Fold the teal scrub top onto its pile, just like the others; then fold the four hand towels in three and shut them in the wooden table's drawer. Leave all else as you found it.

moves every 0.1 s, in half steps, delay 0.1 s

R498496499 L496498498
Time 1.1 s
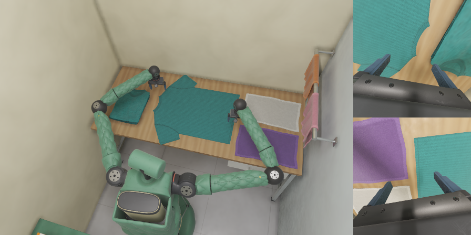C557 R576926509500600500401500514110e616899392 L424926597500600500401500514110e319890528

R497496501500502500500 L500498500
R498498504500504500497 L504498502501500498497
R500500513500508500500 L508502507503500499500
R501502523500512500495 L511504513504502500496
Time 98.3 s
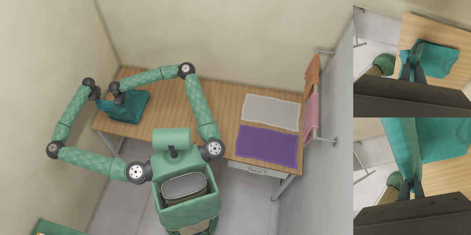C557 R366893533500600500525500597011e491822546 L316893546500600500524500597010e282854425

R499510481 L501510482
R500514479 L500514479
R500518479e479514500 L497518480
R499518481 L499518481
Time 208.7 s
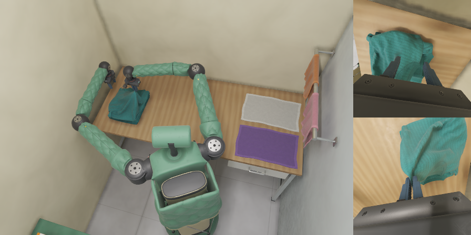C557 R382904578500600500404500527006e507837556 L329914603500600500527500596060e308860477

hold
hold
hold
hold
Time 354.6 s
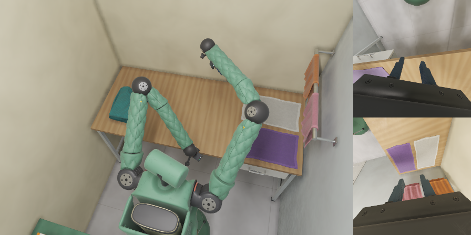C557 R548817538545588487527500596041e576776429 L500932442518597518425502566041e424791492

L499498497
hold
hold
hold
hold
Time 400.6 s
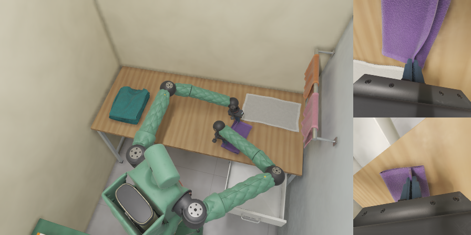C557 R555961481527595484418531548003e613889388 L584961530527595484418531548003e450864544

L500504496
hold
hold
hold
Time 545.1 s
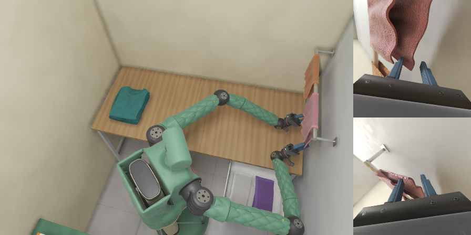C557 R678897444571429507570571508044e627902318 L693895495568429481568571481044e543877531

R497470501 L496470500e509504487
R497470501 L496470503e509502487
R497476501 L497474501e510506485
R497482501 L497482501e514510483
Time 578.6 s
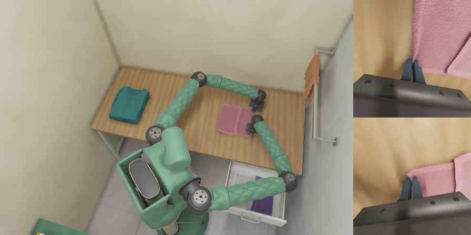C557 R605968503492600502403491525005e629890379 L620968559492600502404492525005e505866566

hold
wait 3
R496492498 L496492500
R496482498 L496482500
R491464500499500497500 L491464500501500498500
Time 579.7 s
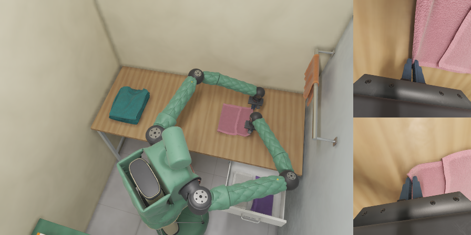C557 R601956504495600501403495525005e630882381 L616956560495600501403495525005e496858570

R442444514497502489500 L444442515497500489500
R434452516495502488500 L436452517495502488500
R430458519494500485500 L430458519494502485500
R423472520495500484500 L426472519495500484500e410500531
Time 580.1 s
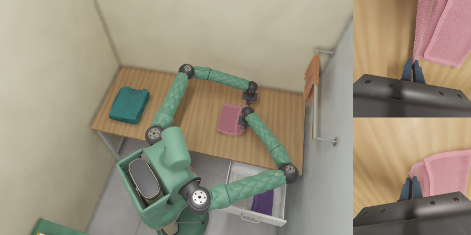C557 R586944508506600498403506525005e627874391 L601944564506600498404506526005e475855578

R420486520495500484500 L424484518495500484500
R423494520495500484500 L424494518495502484500
R423502520495502484500e466490579 L423502520495502484500
R421514519495502484500e462496582 L423514520494500485500
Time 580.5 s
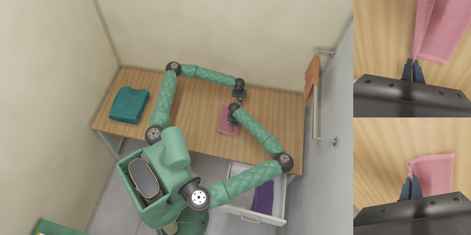C557 R569943513518598495405519526005e621869407 L584943568519598495405519526005e451856584

R426524519497500485500e462506577 L429524518496500486500
R438538514498500487500 L439540515498500487500
R454550509497502489500 L454550509497502489500
R470556504 L470554504497502494500
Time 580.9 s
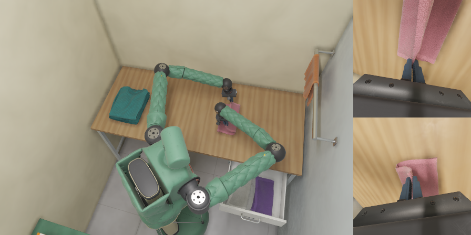C557 R557950516527596493408528526005e613871420 L572950572527596493408528526005e435862585

R480554503499500497500 L482554504497500496500e502524501
R491540500 L491540500
R496524498501500498500 L495524497
R496510498 L496508498
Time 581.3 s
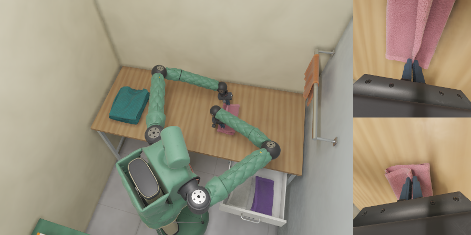C557 R553961517529595492408530526005e611877424 L568961573529595491408531526005e433866586

R496500498 L498498499501500498500
hold
hold
hold
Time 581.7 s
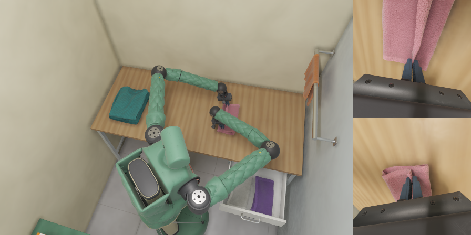C557 R553961517529595492408531526005e611877424 L568962573530595492409531526005e432866586

hold
R500498496 L500496496
R502498496 L500496496
hold
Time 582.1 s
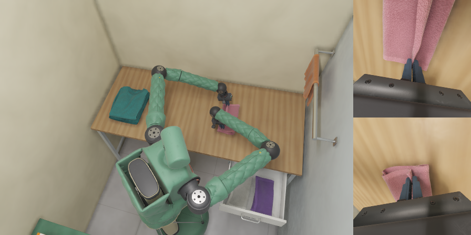C557 R553962517529595492408530526005e611877424 L568962573530595491409531526005e433866586

R499496497
hold
hold
R493500496 L496500495
R489502494500500500507 L492502493500500500507
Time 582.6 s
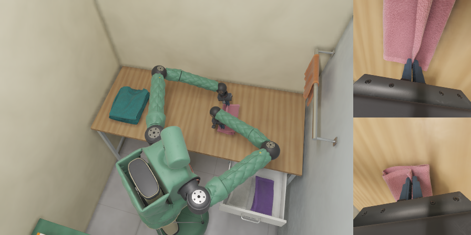C557 R553962517529595492408530526005e611877424 L568962573530595491409531526005e433866586

R484502496 L487502495
R482502499500500500519 L482500499501500503519
R476500503501500503500e490508515 L476500503502500505500
R474496506503500506508 L473496503503500506508
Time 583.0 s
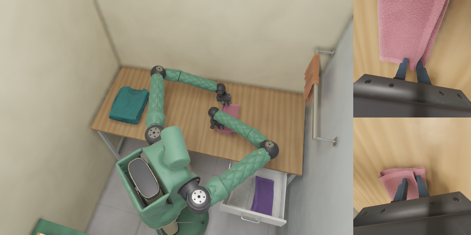C557 R548963517528596492408529526032e609878426 L564963573528596492408529526032e430866585

R471486507503500511500 L472486505504500509500
R475476504504500514517 L475474504504500514517
R488466500505500516500 L487464502505500516500
R503464495507500517509 L502462496507500517509e544478499
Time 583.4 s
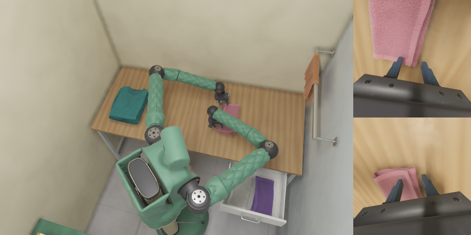C557 R544957519518598495405518527058e611879424 L560958574518598495405519527058e429864585

R513470493504500514500 L513470493506500515500
R515482493502500508500 L516480491501500510500
R507490495502500505500 L509488496500500504500
L502494496
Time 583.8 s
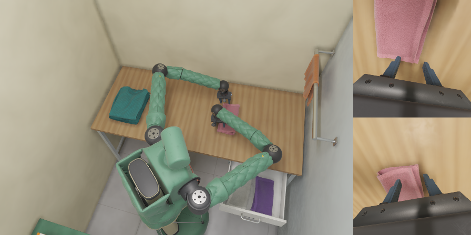C557 R547955518512599497404512527058e614880419 L563955573512599496405513527058e435860585

hold
hold
R503506499 L499506497
R504518500500500500504 L500516496
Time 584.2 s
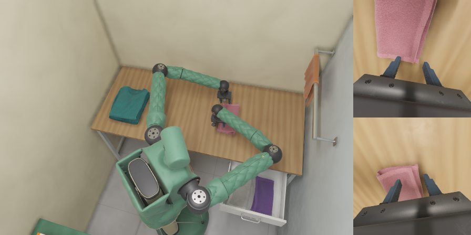C557 R547956518512599497404512527058e614881419 L562956573512599496405513527058e436861585

R504528500 L502526496
R504532500e493516508 L502530496
R503532499e494518506 L497534496
R500530500 L497532496
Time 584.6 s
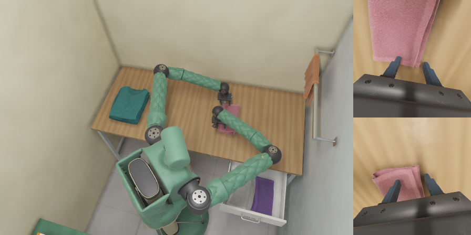C557 R548962519511599497404512527062e613883419 L563963573512599496405513527058e437863585

R499528497 L499526497
R499522497 L499520497
R497510496 L499510497e523504499
Le519498499
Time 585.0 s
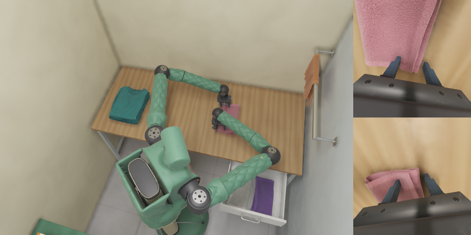C557 R548967519512599497404512527062e613886419 L563967573512599496405513527058e439865585

R499498497
hold
R499498497500500500492 L499498497502500501492
R502498496 L502500496
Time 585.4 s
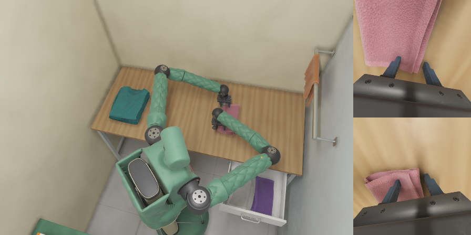C557 R548967518512599497404512527062e613887419 L563967573512599497405513527058e439864585

R505498496500500500484 L505498496499500502485
R505498496 L505498496499500502500
R505498496502500501490 L505500496502500501490
R507498495502500501490 L505500496502500501490
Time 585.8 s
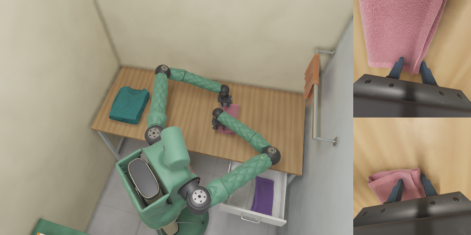C557 R549967518512599497404513527036e613886419 L564967573512599497405513527033e440864585

R507500495500500500493 L505500496500500500495
R507500495 L505500496
R507500495499500502492 L505502496499500502492
R507500495 L506500497
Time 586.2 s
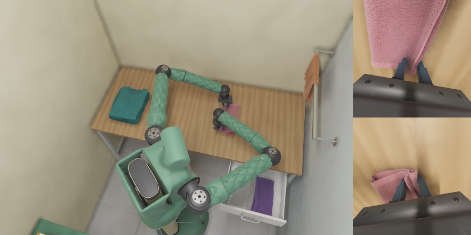C557 R550967518512599497404513527021e614886418 L565967572512599496405513527021e442864585

R507500495500500500493 L506500497502500501492
R507500495 L507502495
R507502495500500500492 L505502496500500500494
R507500495 L505502496
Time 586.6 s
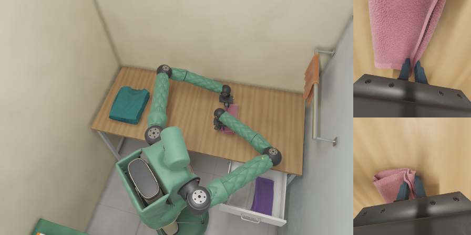C557 R552967517512599497404513527011e614886417 L567967572512599496405513527011e443864585

R507502495500500500494 L505502496500500500495
R508502493500500500494 L507502495502500501495
R508504493500500500495 L507502495502500501495
R506504494500500500495 L505502496500500500495
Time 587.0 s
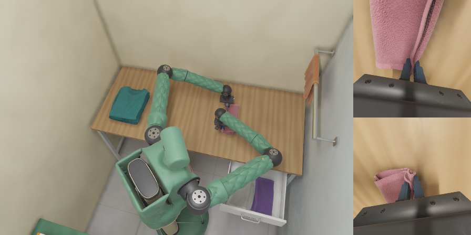C557 R553967517512599497404513527010e615886416 L568967571512599497405512527009e445864585

R502504496500500500495 L502502496500500500495
hold
hold
hold
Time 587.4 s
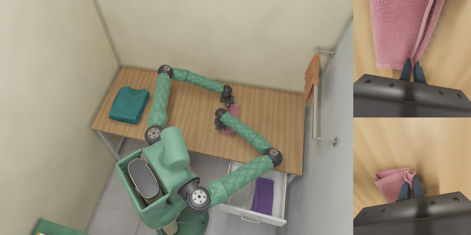C557 R553967517512599497404513527010e615886416 L569967571512599497405512527009e445864585

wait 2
R502502496 L499500497
R502500496
R500498496 L499496497
R500496496501500503500 L499492497
R500492496 L499490497
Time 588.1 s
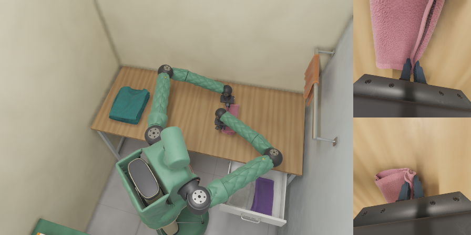C557 R554966517512599497404512527009e615886415 L569966571512599497405512527009e445864585

R500488496 L499486497
R500484496 L501480498501500503500
R500478496 L502476496
R503474495501500503500 L505472496
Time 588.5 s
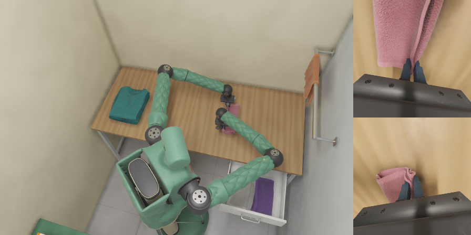C557 R554963517511599497404511527009e616884414 L569963571510599497404511527009e445863585

R505470496e501492498 L505468496
R507464495501500503500e505484496 L507464495501500503500
R507460495 L510460494e527492497
R509456491501500503500 L513454493501500503500e530486496
